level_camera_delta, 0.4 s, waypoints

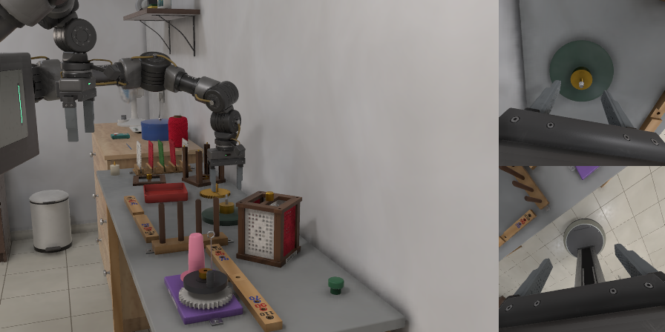R -375 193 1169, 0 100 0, 0 0 -100, 110. L -71 438 1599, 0 100 0, -95 0 -32, 72. Base. Camera 541, 0 23 97, 100 0 0

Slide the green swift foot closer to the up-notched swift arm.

R500500500 L500569500499500500500
